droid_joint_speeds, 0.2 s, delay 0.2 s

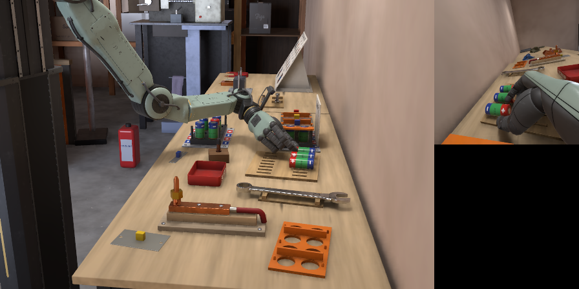R joints -60 28 60 -67 -96 152, 580 381 40, 80 4 -59, 16 -97 16, 24, tips 19 27 148, 20 86 150, 8 53 90, -13 48 80. Torso joints 664. Base. Camera 916 -1054 513, -36 88 -31, 92 38 0

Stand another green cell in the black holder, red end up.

[0.00, 0.01, -0.04, 0.00, 0.01, 0.03, 0.79, 0.000, 0.000, 0.000, 0.000, 0.000, 0.000, 0.000, 0.000, 0.000, 0.000, 0.000, 0.000, 0.000, 0.000, 0.000, 0.00]
